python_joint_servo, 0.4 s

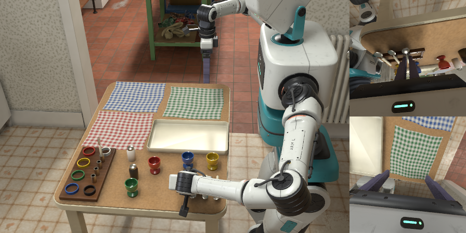R joints 92 74 -79 130 99 -99 57, 331 -298 169, 0 0 -100, 0 -100 0, 128. L joints 54 77 -80 108 -56 54 -84, 362 222 27, -2 -71 -71, 100 -3 0, 9. Torso joints 364. Base. Camera 294 1223 1017, 10 -81 -58, -99 -9 -5
right.servo_j([1.610, 1.297, -1.385, 2.274, 1.725, -1.734, 0.991])
right.gripper.move(0.128)
left.servo_j([0.949, 1.349, -1.389, 1.882, -0.986, 0.942, -1.462])
left.gripper.move(0.009)
torso.move(0.364)
base.move(0.000, 0.000, 0.000)

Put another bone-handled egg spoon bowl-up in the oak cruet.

left.servo_j([0.957, 1.354, -1.383, 1.891, -0.987, 0.949, -1.449])
left.gripper.move(0.006)
